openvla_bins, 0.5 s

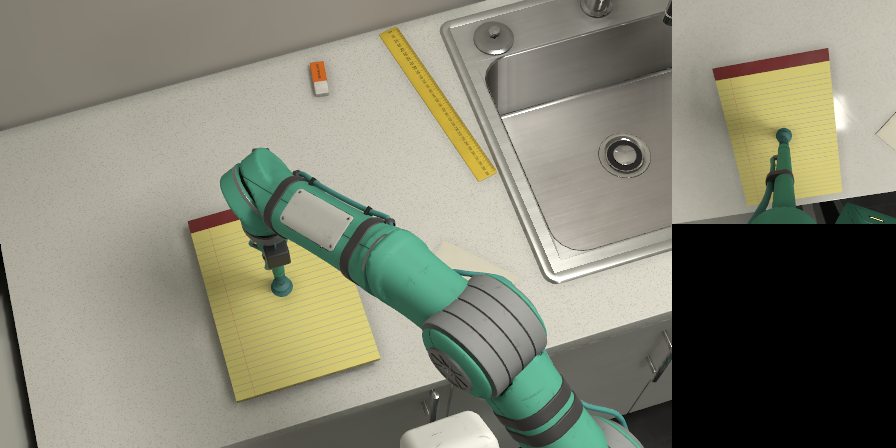R -81 93 1667, 4 44 90, 96 -28 9, 0. Camera 1559, -3 -44 -90

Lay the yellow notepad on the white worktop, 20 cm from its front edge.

128 130 135 128 128 128 0
